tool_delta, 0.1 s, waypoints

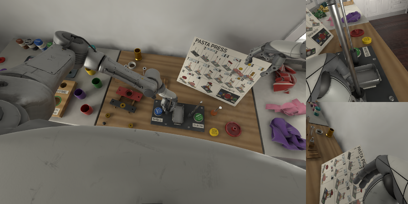R 433 429 351, 0 100 0, -45 0 89, 58, tips 13 14 134, 25 88 136, 7 88 135, -11 44 71. L 90 714 268, -6 92 -39, -100 -7 -2, 6, tips 16 -35 134, 17 -65 135, 7 -48 68, -11 -47 60. Base. Head 9 66. Camera 1583, 0 91 41, 100 0 0

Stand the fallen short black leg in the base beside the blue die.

R500500500500500500501t500498500i500500500m500501500r500500499 L500500500500500500499t500501500i500500500m500500500r500501500 B500500500
